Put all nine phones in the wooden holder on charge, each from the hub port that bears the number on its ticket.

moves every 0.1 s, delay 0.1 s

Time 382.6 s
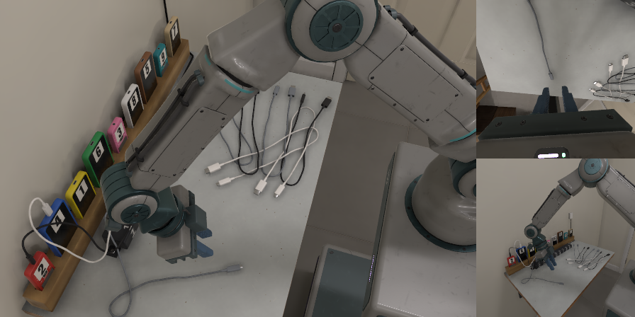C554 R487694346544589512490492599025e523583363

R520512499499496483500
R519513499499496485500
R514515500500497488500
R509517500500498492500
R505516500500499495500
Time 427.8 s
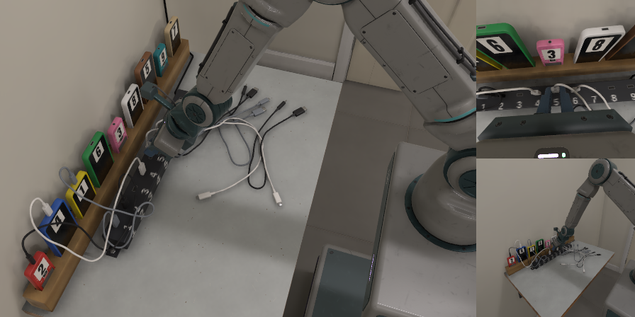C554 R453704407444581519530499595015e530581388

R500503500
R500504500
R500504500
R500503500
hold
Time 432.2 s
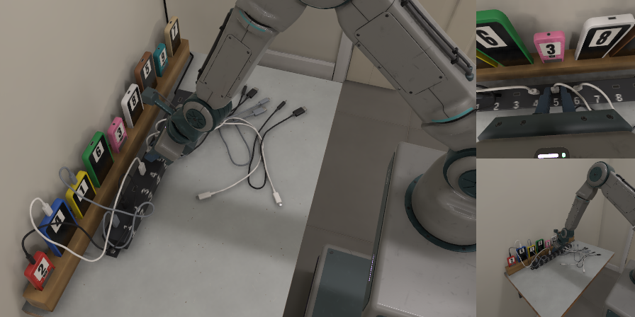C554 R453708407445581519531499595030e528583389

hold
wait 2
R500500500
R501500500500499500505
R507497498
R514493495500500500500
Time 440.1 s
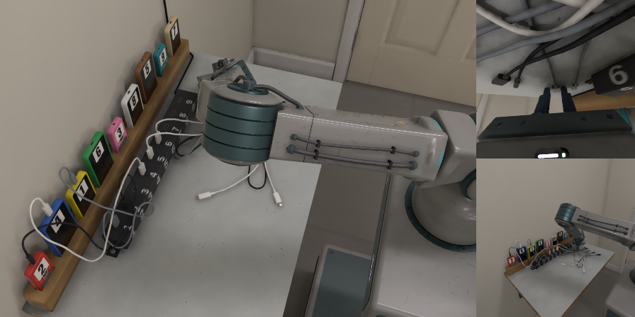C554 R486717467478570567405499469021e501624356

hold
R500500500500500500479
hold
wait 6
R503490500499502501500
R505480499497503503500
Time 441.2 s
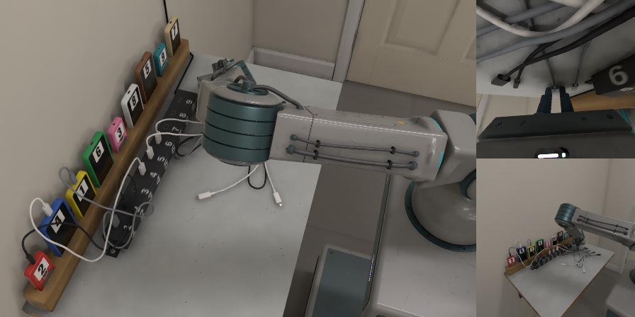C554 R486717467478570567405499469015e501624356

R505474497496505504500
R505473495494508506500
R502480495492509507500
R501490496491510508500
R499496496491511508500
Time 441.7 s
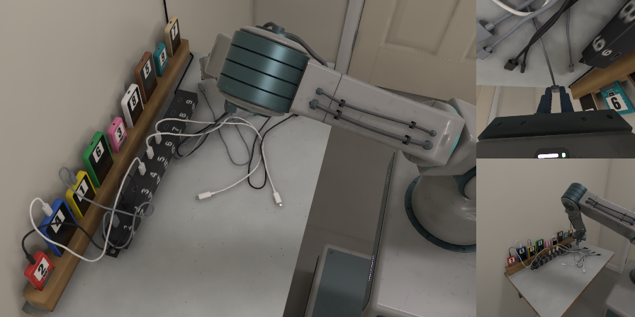C554 R488705465479574563403488481015e509602363

R498497494491511509500
R498496495491511509500
R499497495491511509500
R498497495491511509500
R498497495491511509500
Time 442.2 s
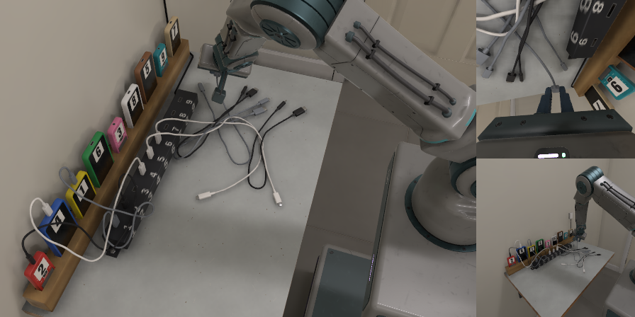C554 R487703463478580555404471505015e520588377

R499497495491511508500
R499497495491511508500
R499496495491511509500
R499496495491511509500
R499497495490511509500
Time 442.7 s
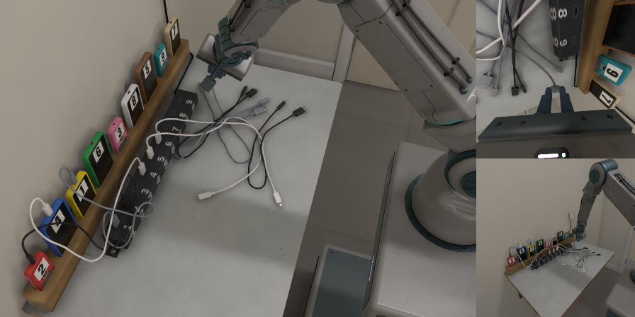C554 R486701460475585547414459530015e531581390

R498497495490511509500
R498497495491511509500
R498497495491511509500
R498497495491511509500
R499497495491511509500
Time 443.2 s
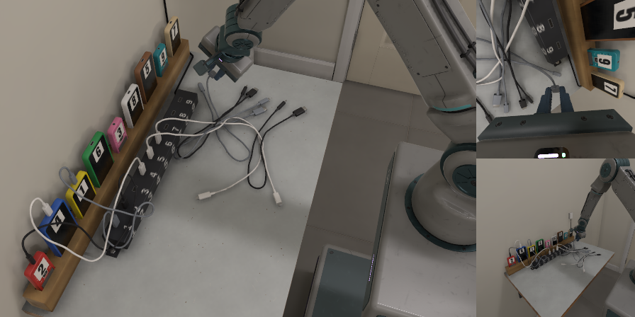C554 R485699457470588538431453555015e542577400

R498496495491511509500
R497496495491511509500
R498496495491511509500
R498497495491511509500
R496498495491511509500
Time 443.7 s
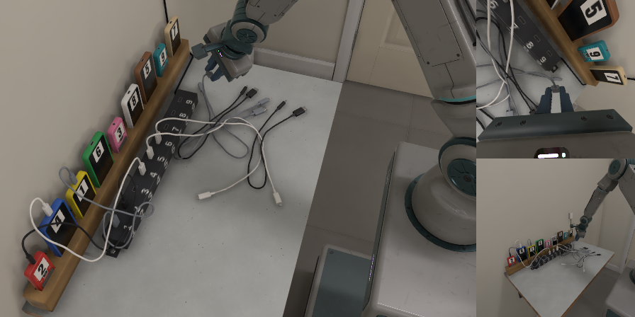C554 R484697455462587530453454575015e550576406

R494499494491511509500
R491500493491511508500
R490502492491511508500
R489503492491511509500
R489503491491511510500
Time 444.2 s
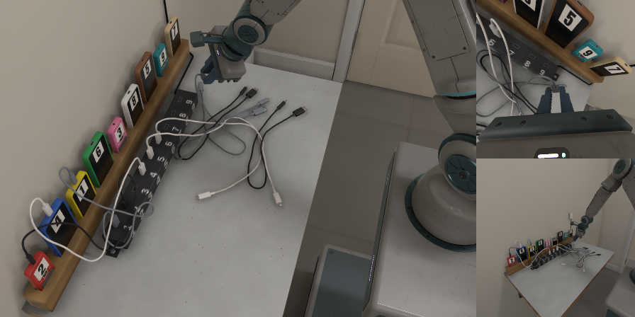C554 R481697452454585525477462590015e554577411

R488503491491511509500
R488503491491511509500
R488503491491511509500
R489504491491511509500
R489503491491511509500
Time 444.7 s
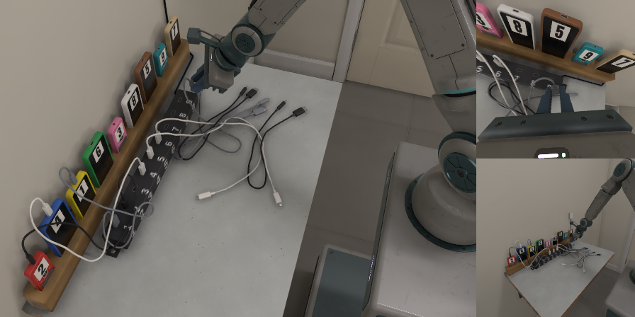C554 R475699447444580521503476597015e555580416

R489503491492511509500
R489503490492511509500
R487503488492510508500
R485504482494508506500
R483506475496505504500
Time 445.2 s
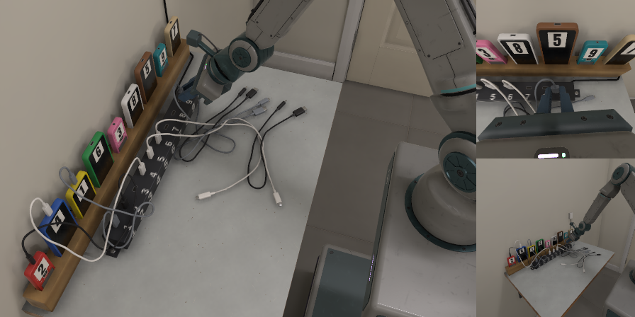C554 R468700442436574522526494596015e553584419

R484505472
R486503473
R490502479
R493501485
R497500493
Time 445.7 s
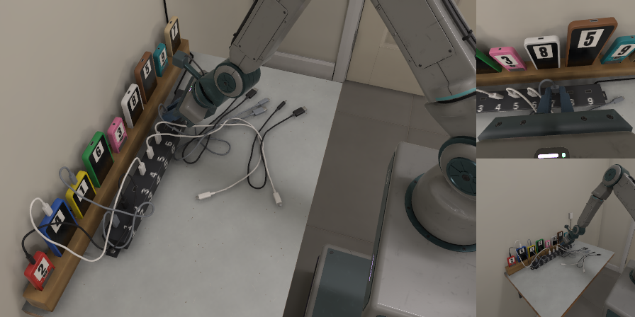C554 R460703428434572522530498595015e543585411

hold
hold
R501501500
R501503501
R501503501
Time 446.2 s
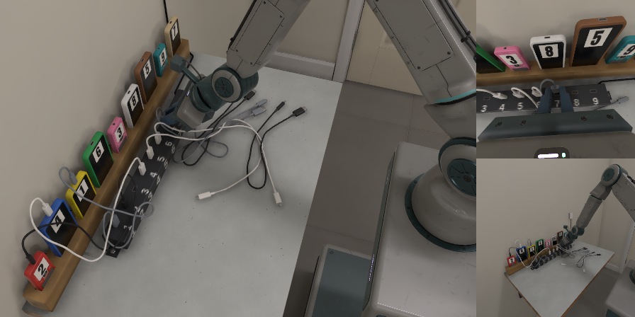C554 R460703427435572522530498595015e542585410

R500503500
R501503499
R501504500500501500500
R500504501
R500503500
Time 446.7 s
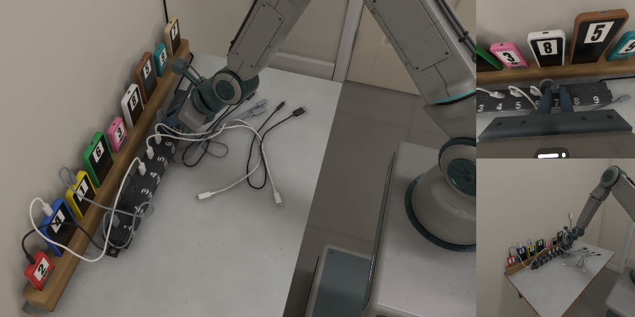C554 R460705427435572522531498595015e541586411

R500503500
R500503500
hold
R500502500
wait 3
R500503500
R501504500
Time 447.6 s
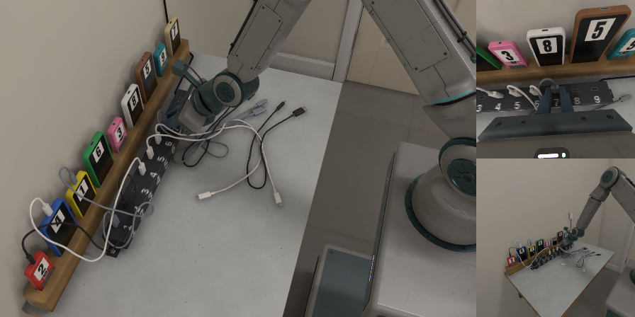C554 R460706427434572522531498595015e541587411

R501504501
R501504501
R501505500
R501506500
R501507500499500499500
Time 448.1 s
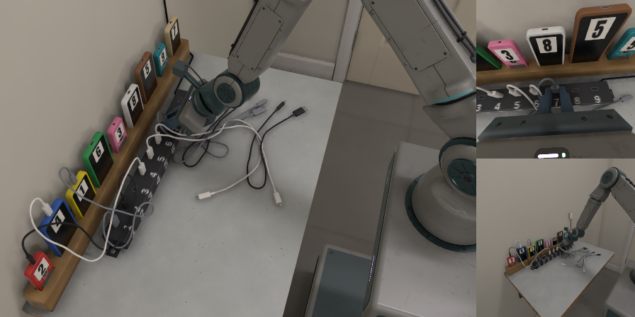C554 R460706427434572522531498595015e541587412

R501507500
R501508500
R502509501
hold
hold
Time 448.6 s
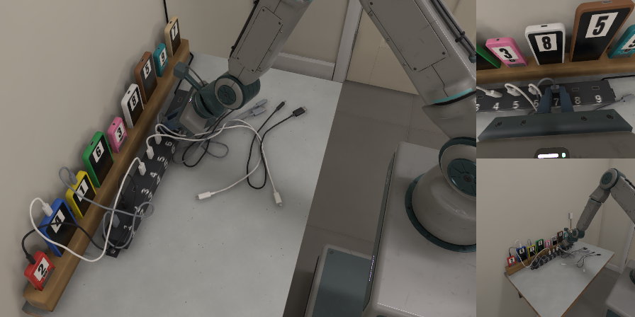C554 R460708427433571522530499595015e540588413

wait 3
R501503501
R501502501
R501501500
R500500500
hold
